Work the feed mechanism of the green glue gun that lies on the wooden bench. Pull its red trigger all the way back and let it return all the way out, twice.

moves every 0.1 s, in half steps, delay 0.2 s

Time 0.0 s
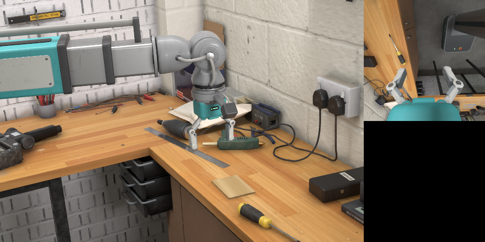C521 R504616531500600500409500459070e479567528

hold
R503500513502506499500
R510500533506514495500
R517498558511524494500
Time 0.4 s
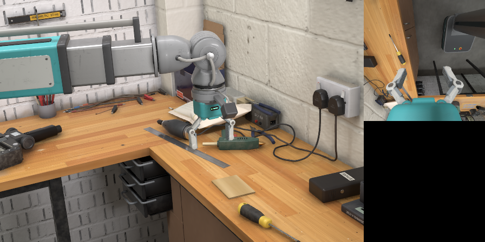C521 R504616531500600500408500460070e479567528

R522498579515534493500
R527496599521544494500
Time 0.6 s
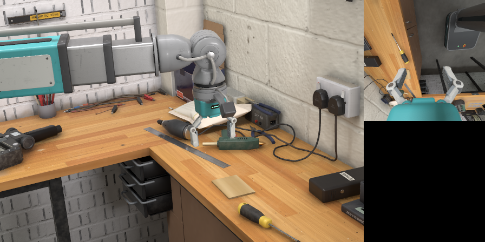C521 R505616534502600502407502464070e479567530

R527494611525552496500
R526492620526554497500
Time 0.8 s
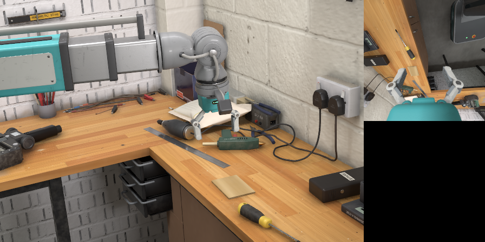C521 R508616545505600508402507480070e481567535

R524492621527556502500
R523490622528558506500
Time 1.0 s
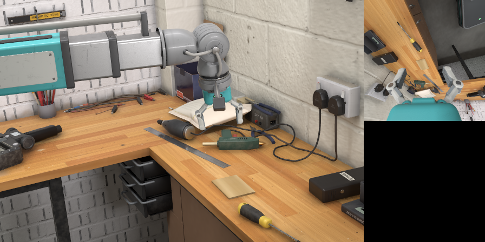C521 R511615557509598516400509501070e482567542

R521488621529558511500
R517488622531558514500
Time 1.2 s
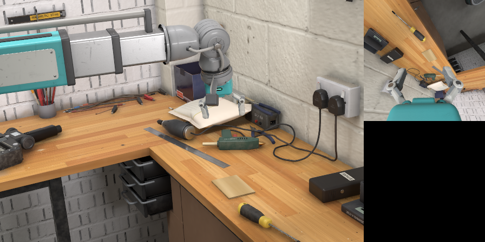C521 R513615567512597521402508517070e483567550

R515488623529560518500
R514488621529560520500
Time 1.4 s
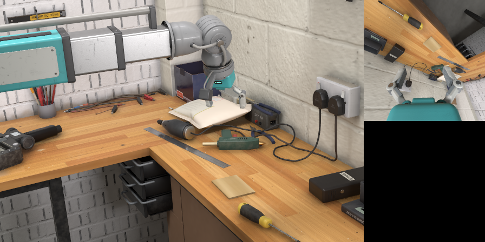C521 R516613584514594530410500543070e485567559

R513486623530560525500
R510488622528560529500
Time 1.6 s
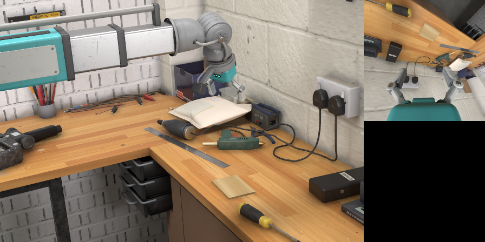C521 R517612597515592537422488562070e487567567

R510488622526562533500
R509488621526562536500
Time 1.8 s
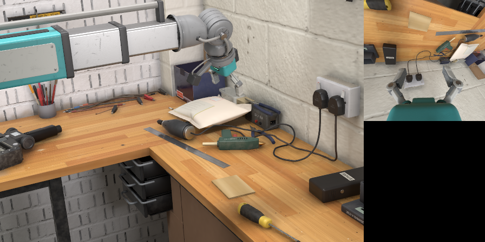C521 R519611610515589543440474576070e488567576

R509488621524560537500
R507490619524560540500
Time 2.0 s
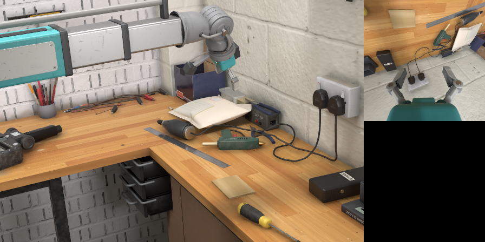C521 R520610623515587547462461584070e490567586

R506490617521560542500
R505492610519558544500
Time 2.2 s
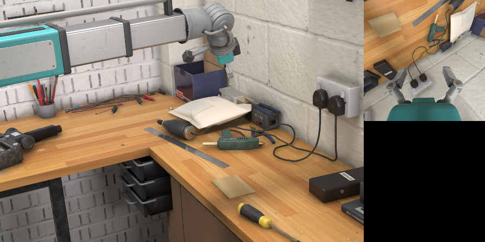C521 R520609636514585552488450586070e492567595

R505492610518558545500
R503494610514558547500
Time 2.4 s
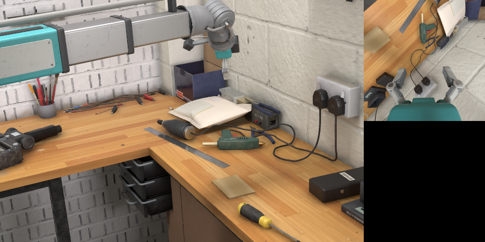C521 R521608648512583555515444582070e494567606

R504492609513558549500
R505492606512558547500
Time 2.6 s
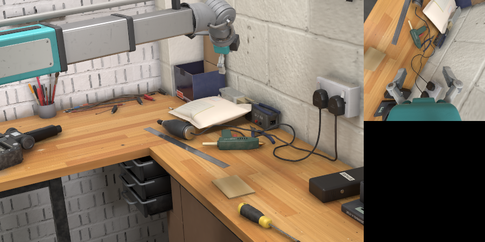C521 R522607660510581557542444572070e496568615

R503496604510556548500
R502498603508556549500
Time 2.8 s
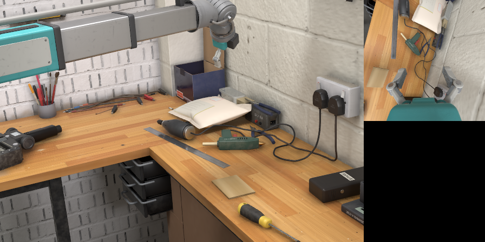C521 R522607672508581559566451558070e498567626

R504498602507556548500
R503496592505552545500
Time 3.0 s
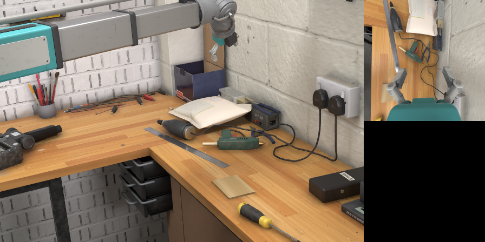C521 R522606684506580560584463540070e500567636

R504498579504546540500
R503498562504536530500
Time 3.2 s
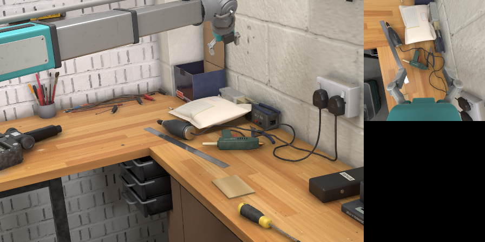C521 R523606695505579560595478521070e502567646

R501498543502524522500
R500498523501514512500
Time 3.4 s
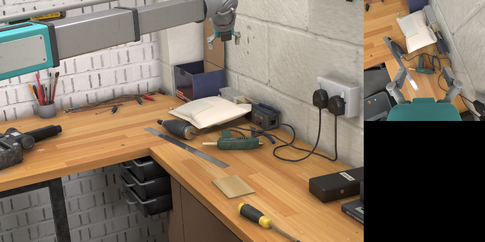C521 R523606703503579561600492505070e504567654

R499498508501506504500
hold
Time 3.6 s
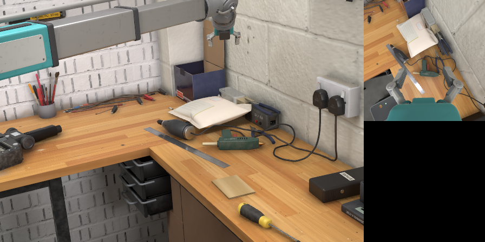C521 R523606707502579561600499497070e505567659

R500498500
hold
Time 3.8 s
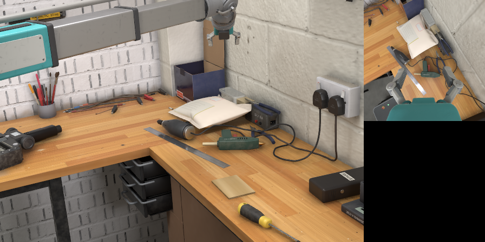C521 R523606707503579561600500496070e505567660

R500502500
R500508500e500508500
R500518500e500518500
R500530500e500530500
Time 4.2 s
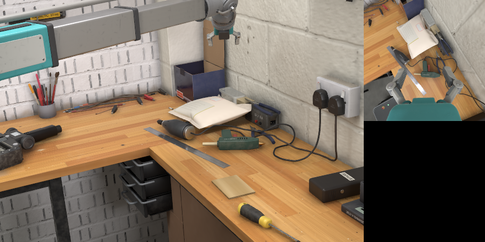C521 R523606707503579561600500496070e505568660

R500538500e500538500
R500546500e501542502
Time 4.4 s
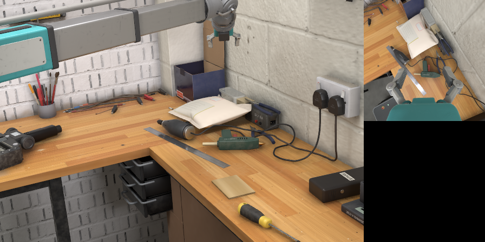C521 R523607707503579561600500496070e505569660

R500552500e501544504
R500558500e502544506
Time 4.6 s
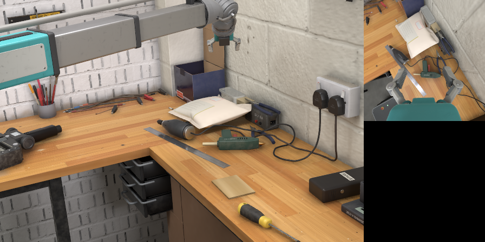C521 R523612707503579561600500496070e505573660

R500556500e501544504
R500552500e501544502
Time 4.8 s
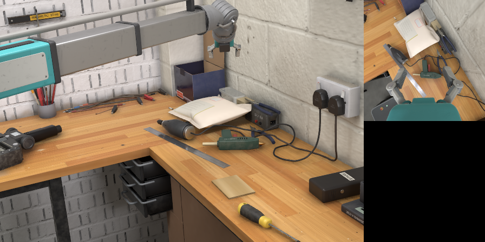C521 R523617707503580560600500496070e505578660

R500552500e500544500
R500552500e500544500
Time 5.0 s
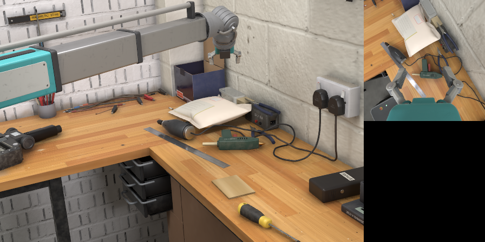C521 R523621707503580560600500496070e505583660

R500552500e500544500
R500552500e500544500
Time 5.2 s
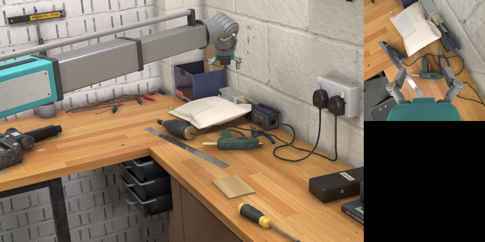C521 R523627707503580560600500496070e505588660

R500552500e500544500
R500554500e501544502
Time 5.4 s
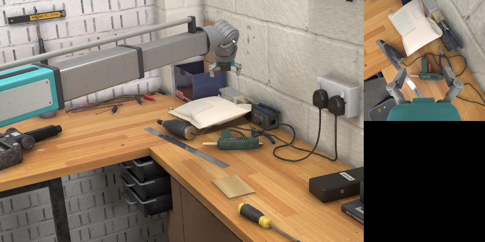C521 R523632707503580560600500496070e505593660

R500554500e501544502
R500554500e500544500
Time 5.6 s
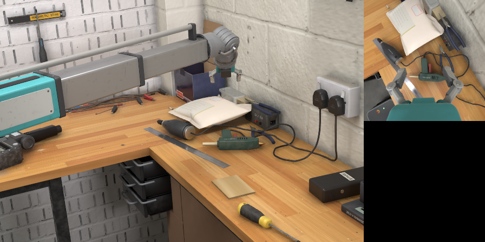C521 R523636707503580560600500496070e505598660

R500552500e500544500
R499552498e500544500
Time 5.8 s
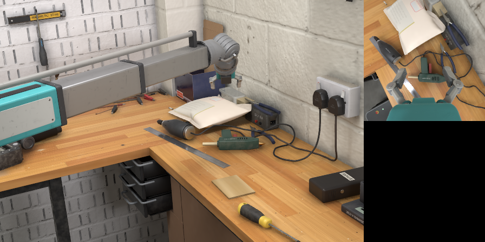C521 R524643707503580560600500496070e505603661

R499552498e500544500
R500552500e501544502
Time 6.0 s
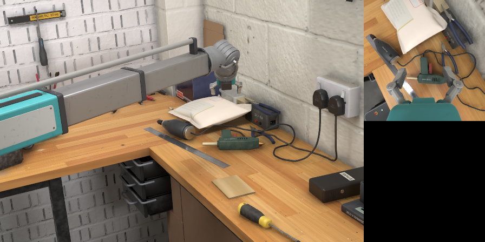C521 R524648707503580560600500496070e505608661

R500552500e501544502
R500554500e501544502
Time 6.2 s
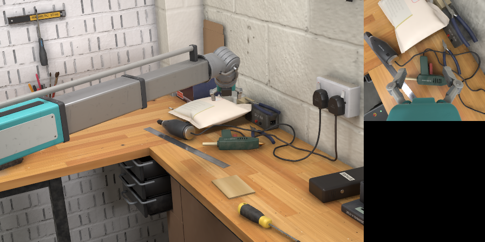C521 R523653707503580560600500496070e505613660

R500552500e501544502
R500548500e500544500
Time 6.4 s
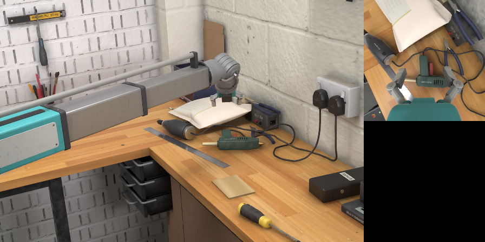C521 R523657707503580560600500496070e505618660

R500542500e499544496
R500532500e500534497
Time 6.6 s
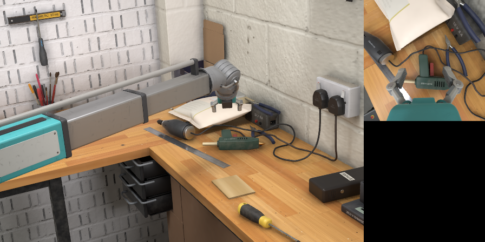C521 R523662707503580560600500496070e505623660

R500518500e502518499
hold
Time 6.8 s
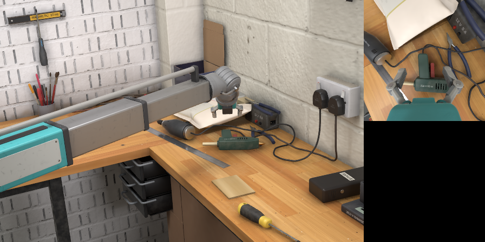C521 R523667707503579561600500496070e505628660

hold
hold
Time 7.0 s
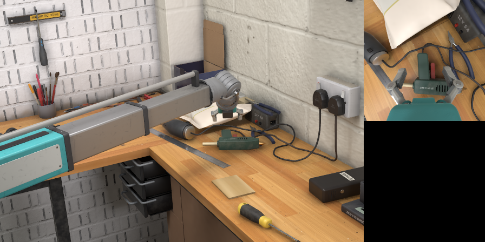C521 R523669707503579561600500496070e505631660

hold
R500504500
R500516500e500516500
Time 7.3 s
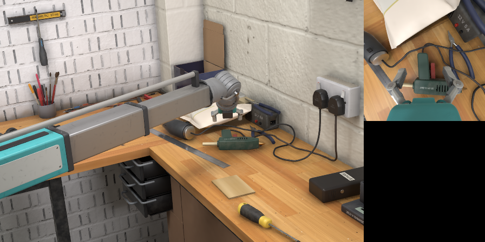C521 R523669707503579561600500496070e505631660

R500532500e500532500
R500546500e500542503
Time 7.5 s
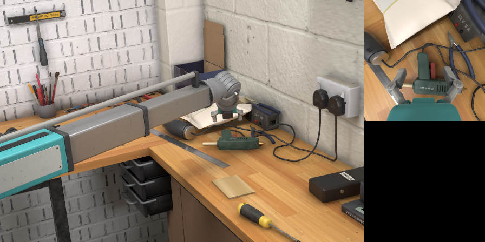C521 R523670707503579561600500496070e505631660

R500554500e501546504
R500554500e501544504
